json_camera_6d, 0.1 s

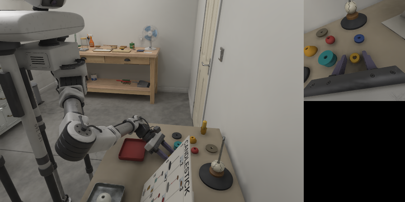R 87 258 837, 74 67 -5, -41 39 -82, 48. Base. Camera 617, 0 -90 -44
{"arm": {"position": [0.087, 0.258, 0.837], "rotation": [0.525, -0.633, -0.568, -0.413, 0.394, -0.821], "gripper": 0.048}, "base": [0.000, 0.000, 0.000]}

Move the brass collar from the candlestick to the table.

{"arm": {"position": [0.086, 0.253, 0.835], "rotation": [0.527, -0.631, -0.569, -0.412, 0.395, -0.821], "gripper": 0.048}, "base": [0.000, 0.000, 0.000]}
